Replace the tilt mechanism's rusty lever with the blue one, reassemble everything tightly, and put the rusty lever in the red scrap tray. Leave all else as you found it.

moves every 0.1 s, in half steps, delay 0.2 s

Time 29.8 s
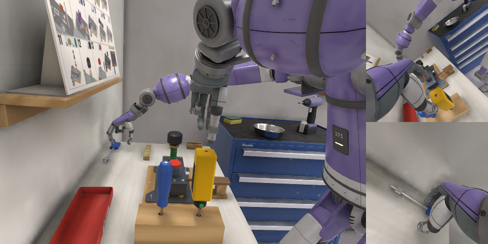C515 R440588478500600500400500496052t515514624i524580625m506580625r490540566e533512480 L515532360500600500506500400066t515494624i524413625m506413625r490460566e563490282

R496514531501508502500t500484500i500516500m500516500
R498516530500506500500t500484499i500513500m500517500
R498510518498504501500i500508500m500511500
R499506510i500505500
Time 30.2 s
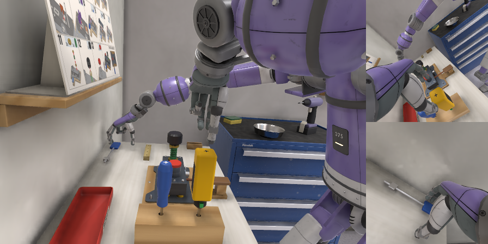C515 R440590483500600501400500500084t515498624i524597625m506596625r490540566e533515478 L515532360500600500506500400066t515494624i524413625m506413625r490460566e563490282

hold
hold
Ri500501500
hold
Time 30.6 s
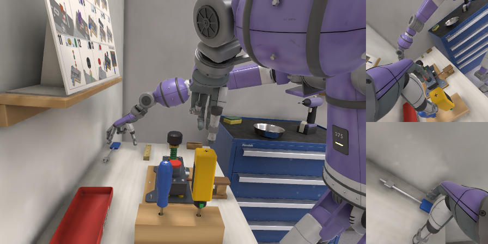C515 R440591485500600500400500501096t515490623i524602625m506604625r490540566e532517476 L515532360500600500506500400066t515494624i524413625m506413625r490460566e563490282

hold
R498506501501504502500t500498500i500502499m500502500
R497510502502508503500i500502499
R497514502501508504500m500502500
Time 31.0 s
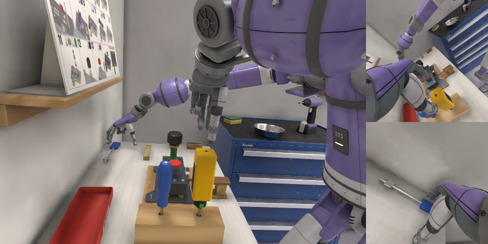C515 R440592485500600500400500502096t515490623i524604625m506604625r490540566e532517476 L515532360500600500506500400066t515494624i524413625m506413625r490460566e563490282

R498514504499506503500
R499514503
R498512501
R500512500
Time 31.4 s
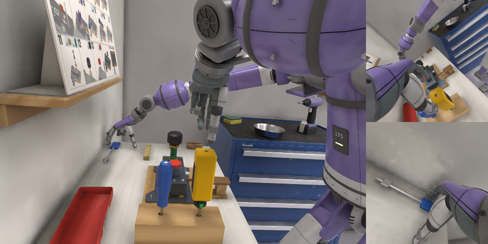C515 R439594485498600500400498507096t515488623i524606624m506606625r490540566e532518475 L515532360500600500506500400066t515494624i524413625m506413625r490460566e563490282

R502512499
hold
hold
hold
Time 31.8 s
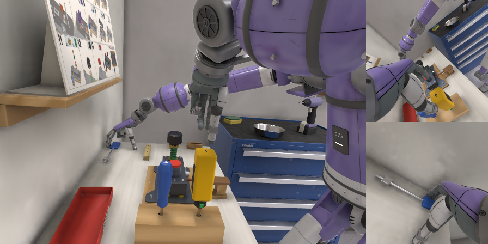C515 R439597485498600500400498507096t515488623i524606624m506606625r490540566e532521472 L515532360500600500506500400066t515494624i524413625m506413625r490460566e563490282

hold
Rt500509501i500491501m500495500
hold
Rt500508501i500494501m500495500
Rt500507500i500502500m500495500
Rt500507500m500495500
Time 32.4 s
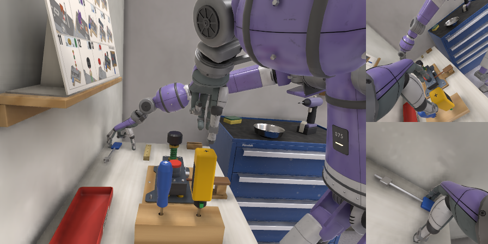C515 R439597485498600500400498507091t515494624i524598625m506602625r490540566e531521472 L515532360500600500506500400066t515494624i524413625m506413625r490460566e563490282

Rt500507500m500495500
Rt500508500m500495500
Rt500508500m500495500
Rt500508500m500495500
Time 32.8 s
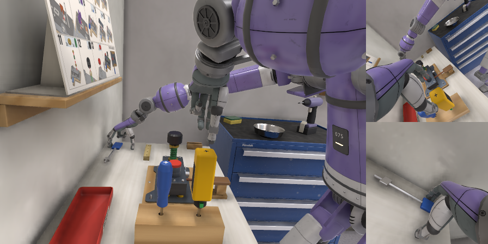C515 R439596485498600500400498507083t515500624i524600625m506596625r490540566e531521472 L515532360500600500506500400066t515494624i524413625m506413625r490460566e563490282

Rt500508500m500495500
Rt500508501m500495500
Rm500495500
Rt500506500m500495500
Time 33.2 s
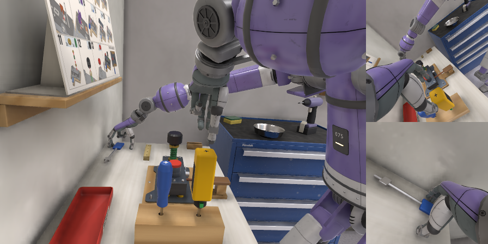C515 R439596485498600500400498507074t515507624i524600625m506590625r490540566e531521472 L515532360500600500506500400066t515494624i524413625m506413625r490460566e563490282

R498504501t500504500m500495500
Rt500504500m500495500
Rt500504500m500495500
Rm500495500
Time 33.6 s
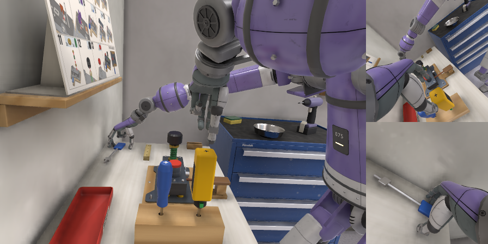C515 R439596486498600500400498507068t515510624i524600625m506585625r490540566e531521472 L515532360500600500506500400066t515494624i524413625m506413625r490460566e563490282

Rm500495500
Rt500504500m500495500
Rm500495500
Rt500504500m500495500
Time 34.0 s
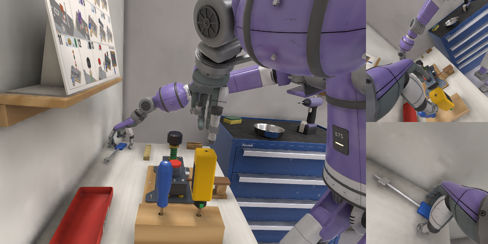C515 R439596486498600500400498507064t515511624i524600625m506579625r490540566e531521472 L515532360500600500506500400066t515494624i524413625m506413625r490460566e563490282

Rm500495500
Rt500504500m500495500
Rm500494499
Rt500499500m500494499
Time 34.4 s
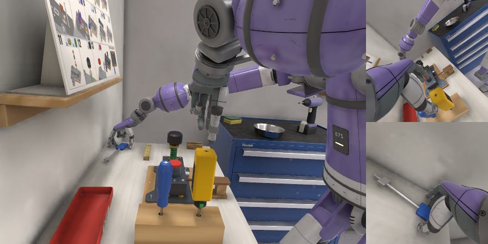C515 R439596486498600500400498507060t515512624i524600625m506573626r490540566e531521472 L515532360500600500506500400066t515494624i524413625m506413625r490460566e563490282

Rm500495500
Rm500496500
Rm500496500
Rm500495500
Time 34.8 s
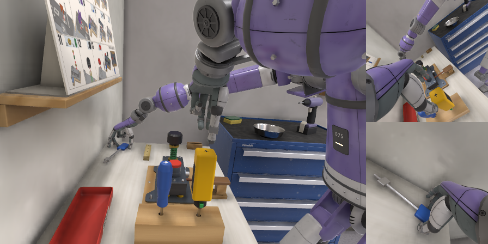C515 R439596486498600500400498507056t515512624i524600625m506566625r490540566e531521472 L515532360500600500506500400066t515494624i524413625m506413625r490460566e563490282

Rm500495500
Rm500495500
Rm500495500
Rt501507500i500495501m500497499
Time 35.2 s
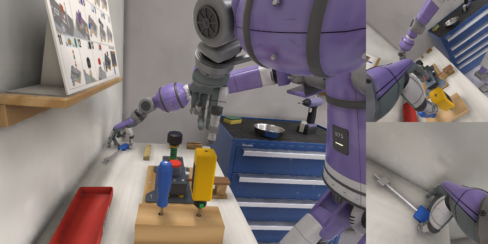C515 R439596486498600500400498507054t515512624i524600625m506561625r490540566e531521472 L515532360500600500506500400066t515494624i524413625m506413625r490460566e563490282

Rt502525496i499486502m500491495r500500497
Rt504541489i499478502m499484490
Rt504544485i499479500m499480488r500500497
Rt502540486i499485499m499473486r500500497
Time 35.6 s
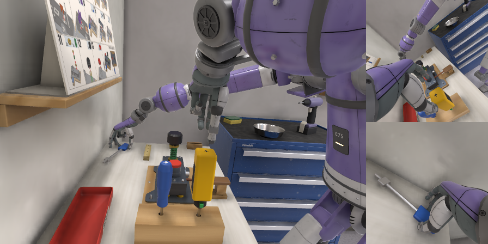C515 R439596486498600500400498507045t516516624i523590627m506561626r490540565e531521472 L515532360500600500506500400066t515494624i524413625m506413625r490460566e563490282

Rt499541483i499485496m499461480r500500497
Rt497540484i499489496r500500497
Ri500491497m498463482r500501497
Ri500494499m498465483
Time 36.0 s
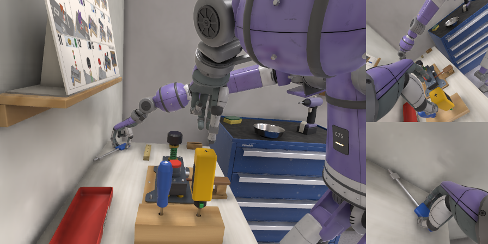C515 R439596486497600501400497507030t521523624i522572625m506564627r490540561e531521472 L515532360500600500506500400066t515494624i524413625m506413625r490460566e563490282

Rt496543482i500496499r500501497
hold
R502504496m497465481r500501498
R506494494
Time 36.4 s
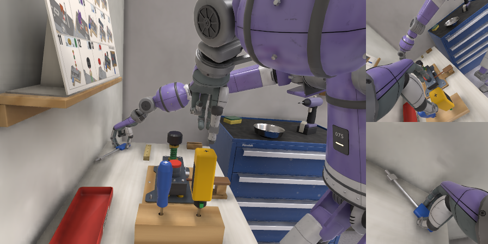C515 R439596486497600501400497507031t520522624i523571625m506563629r490541557e531521472 L515532360500600500506500400066t515494624i524413625m506413625r490460566e563490282

R510480493e512460547
R515464497t496542482m496459474r500501500e516444554 Le503492501
R525456498500502500500t498541483i500497500m495457472e520440556
R534456494500504500500
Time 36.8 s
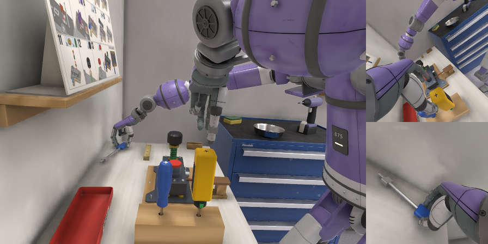C515 R440593485497600501400497507030t516523624i523570624m508566631r490542556e533517477 L515532360500600500506500400066t515494624i524413625m506413625r490460566e563490282

R553466494499508498500i500500501m495458473
R574476493498514497500
R586482492497518495500
R584486490497518495500
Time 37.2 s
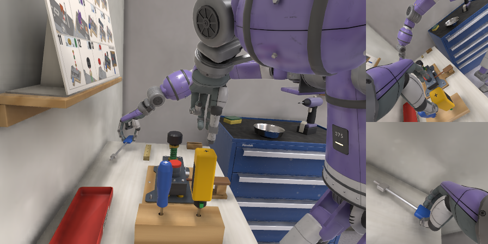C515 R449585484498600501401498511029t514524624i523568625m508567631r490543556e538504489 L515532360500600500506500400066t515494624i524413625m506413625r490460566e563489282

R569488493498514497500t503540483m495457472
R546490494497510499500
R526494495497506499500
R511498498i500501500m495456471
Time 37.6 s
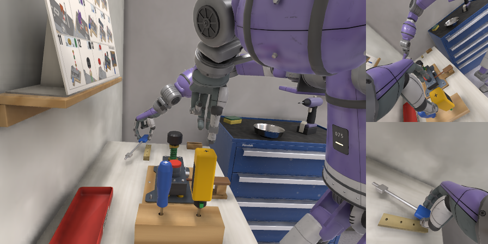C515 R465582483500600500402500522029t513524624i523568625m507567631r490543556e550499501 L515532360500600500506500400066t515494624i524413625m506413625r490460566e563489282

hold
hold
R509496499499508498500
R521494499499516498500
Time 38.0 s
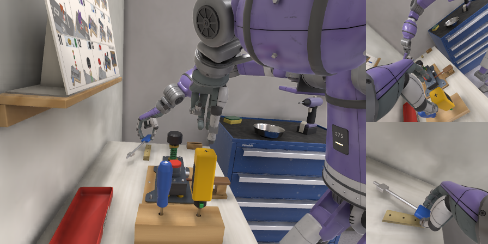C515 R467582482500600500403500524029t514524624i523569625m508567630r490543556e552499503 L515532360500600500506500400066t515494624i524413625m506413625r490460566e563489282

R538488499502530499500t504540484m495456470
R556484497502544499500
R570482497500554500500e521492515
R575484499500554500500
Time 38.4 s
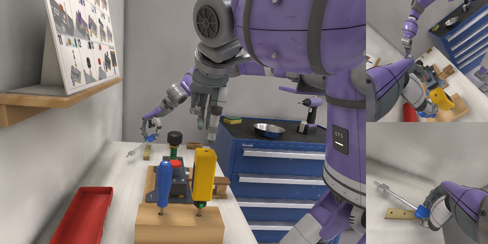C515 R472580482501600500408501539029t515524624i523569625m507567630r490543556e554498504 L515532360500600500506500400066t515494624i524413625m506413625r490460566e563489282

R577486498502546499500
R576492496502536499500
R579498496500528500500
R580500495499524498500
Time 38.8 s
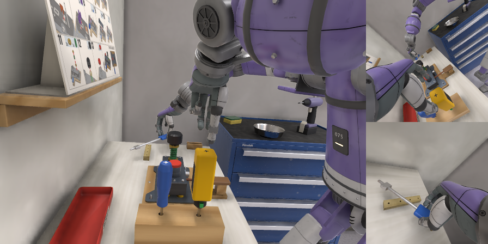C515 R488577482500600500427500568029t517524624i523569625m507566630r490543556e560498507 L515532360500600500506500400066t515494624i524413625m506413625r490460566e563489282

R578502495499520498500
R578504495501520497500
R576506496501522497500t500540484i501501500
R569512496500522500500
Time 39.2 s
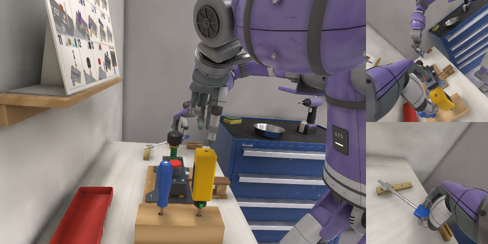C515 R504577481500600500440500580029t517524624i523569625m507566630r490543556e567499511 L515532360500600500506500400066t515494624i524413625m506413625r490460566e563489282

R548528497500514500500
R525540498
R509542499e479504490
R502538499
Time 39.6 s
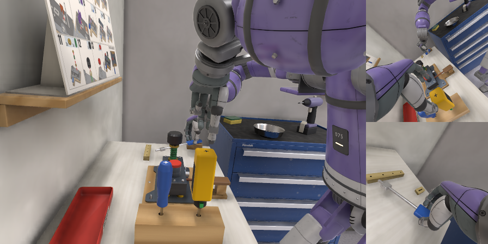C515 R517582480500600500450500587030t517524624i523570625m507566630r490543556e570500512 L515532360500600500506500400066t515494624i524413625m506413625r490460566e563489282

R497530499
R500526500
R500524500
R500524500e495514496
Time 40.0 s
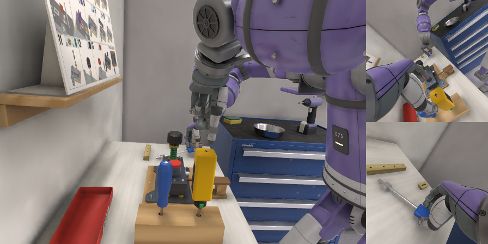C515 R517589480501600500450500587030t517523624i523570625m507566630r490543556e566501510 L515532360500600500506500400066t515494624i524413625m506413625r490460566e563489282

R502524499t499540483
R503520501
R500510500
hold
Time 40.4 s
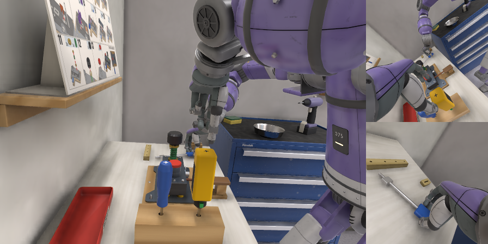C515 R517595480500600500450500587030t516523624i523571625m507566630r490543556e565504509 L515532360500600500506500400066t515494624i524413625m506413625r490460566e563489282

R500502500
hold
Rt499531489m497467482
Rt499511498m499487496
